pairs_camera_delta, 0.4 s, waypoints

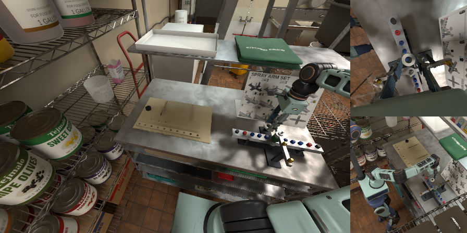R 478 38 648, -1 66 75, 29 -72 63, 42. Base. Camera 678, 0 -66 -75

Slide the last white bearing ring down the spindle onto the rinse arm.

position x=+40 y=+7 z=-17 rotation rx=-0.1 ry=-1.6 rz=-2.7 grip=-9 | base forward=+0 left=+0 turn_left=+0.0
